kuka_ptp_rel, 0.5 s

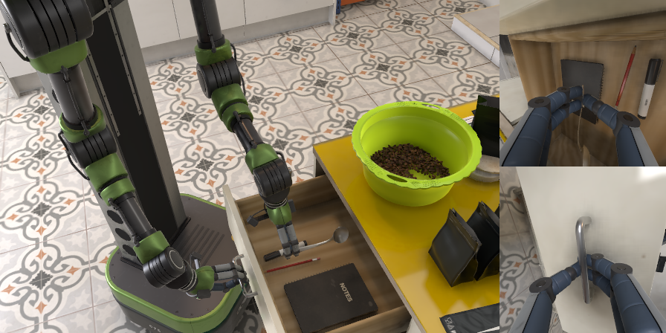R joints 26 -21 79 34 -53 -90, 360 -165 81, 65 66 -38, 27 26 93, 0, tips 0 -2 143, 12 2 144, -12 2 144. L joints -39 5 77 -6 -89 -7, 455 -68 133, 43 -34 -84, -54 65 -54, 0, tips 0 7 143, 12 -8 146, -12 -8 146. Torso joints 559. Camera 751 -702 1173, -37 59 -71, 88 46 -7

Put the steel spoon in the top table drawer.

L: PTP_REL {A1 1.46, A2 9.05, A3 -26.99, A4 -0.64, A5 16.03, A6 0.42}
L: SET_thumb({thumb_x 0.0, thumb_y 1.1, thumb_z 1.1})
L: SET_index({index_x 0.0, index_y 1.8, index_z -1.6})
L: SET_middle({middle_x 0.0, middle_y 1.0, middle_z -0.6})
